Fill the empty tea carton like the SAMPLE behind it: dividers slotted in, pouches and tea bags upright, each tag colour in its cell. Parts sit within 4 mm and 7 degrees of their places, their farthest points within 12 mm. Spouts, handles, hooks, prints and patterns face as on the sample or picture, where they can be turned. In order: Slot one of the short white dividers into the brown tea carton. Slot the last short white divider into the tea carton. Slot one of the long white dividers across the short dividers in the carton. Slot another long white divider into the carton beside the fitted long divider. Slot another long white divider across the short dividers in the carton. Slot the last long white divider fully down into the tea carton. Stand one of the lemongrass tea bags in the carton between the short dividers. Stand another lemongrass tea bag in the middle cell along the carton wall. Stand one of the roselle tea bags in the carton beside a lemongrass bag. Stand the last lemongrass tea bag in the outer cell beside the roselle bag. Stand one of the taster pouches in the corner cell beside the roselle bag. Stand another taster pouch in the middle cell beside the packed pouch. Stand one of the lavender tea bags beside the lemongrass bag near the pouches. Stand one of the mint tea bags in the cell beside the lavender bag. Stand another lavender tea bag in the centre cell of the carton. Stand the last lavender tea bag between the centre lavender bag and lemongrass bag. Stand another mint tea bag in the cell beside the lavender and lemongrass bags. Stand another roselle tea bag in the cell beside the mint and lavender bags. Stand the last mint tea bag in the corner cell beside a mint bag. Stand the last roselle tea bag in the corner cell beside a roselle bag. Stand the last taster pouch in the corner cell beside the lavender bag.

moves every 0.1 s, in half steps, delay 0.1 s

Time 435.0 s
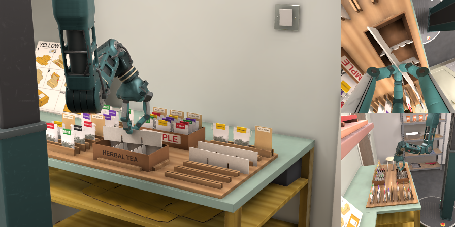C516 R470634662494600497400494495000t500492651i509505652m494503651e446592600

R502502501500518500500
R502504501500516500500
R500508500500510500500
R498512499
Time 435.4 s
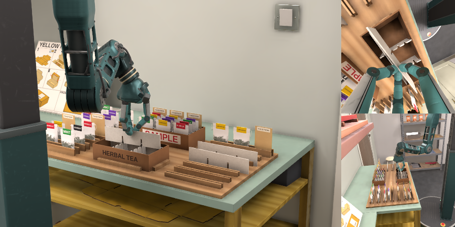C516 R470635662494600498400494507000t500492651i509505652m494503651e446592602

R498516499
R500520500
R500522500
R498524499
